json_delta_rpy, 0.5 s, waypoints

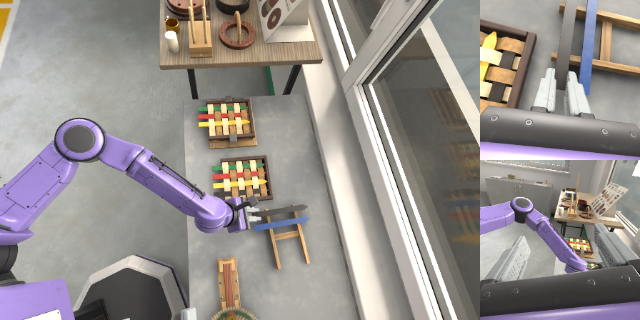R 371 -3 436, 30 95 -7, 92 -27 30, 94. L 643 101 39, 63 -19 -75, -29 -96 0, 17. Camera 491 31 851, 22 30 -93, 89 -45 7

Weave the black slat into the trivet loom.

{"right": {"position": {"x": -0.1, "y": -0.1, "z": 0.0}}, "left": {"position": {"x": -0.1, "y": 0.1, "z": 33.3}, "grip": 0.00}}
